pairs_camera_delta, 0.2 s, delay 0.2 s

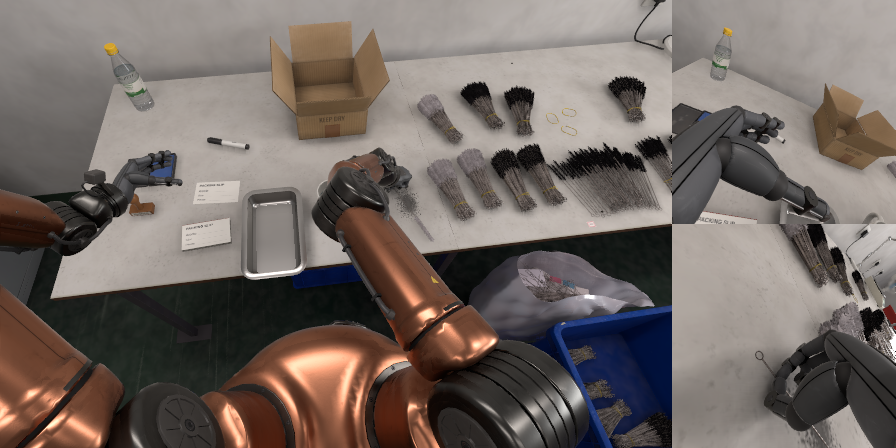R 171 -105 1000, 1 50 87, 81 -51 28, 0, tips 15 31 89, 16 42 89, 6 37 57, -8 34 51. L -337 -114 696, 85 -23 48, 50 65 -57, 81, tips 13 10 103, 18 -89 104, 3 -89 105, -11 -90 102. Camera 809, 0 -50 -87

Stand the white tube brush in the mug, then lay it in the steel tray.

R: position x=-6 y=-13 z=-28 rotation rx=+0.4 ry=-1.8 rz=+0.0 grip=+1 thumb thumb_x=+0 thumb_y=+3 thumb_z=-1 index index_x=+0 index_y=-3 index_z=+0 middle middle_x=+0 middle_y=+0 middle_z=-3 ring ring_x=+0 ring_y=+1 ring_z=-2 | L: position x=+0 y=+0 z=+0
